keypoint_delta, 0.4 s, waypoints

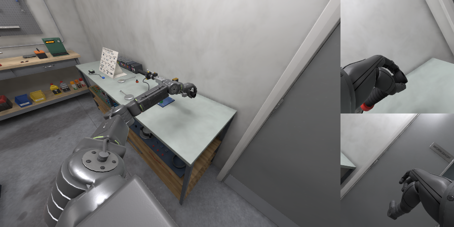R 512 310 33, 30 77 56, 37 -64 67, 31, tips 12 9 91, 13 69 91, 5 36 62, -8 34 55, -18 32 50. L 147 378 643, 46 85 24, -61 50 -62, 26, tips 13 -19 104, 19 -58 105, 6 -58 105, -8 -36 47, -18 -35 43. Base. Head 43 40. Camera 551, 0 64 77, 100 0 0

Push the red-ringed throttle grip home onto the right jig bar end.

R500500500502497503499503497t500500500i500500500m500500500l500500500 L477500521509492512491507493t504468487i499518495m499515494r500501500l500500500 B500500500
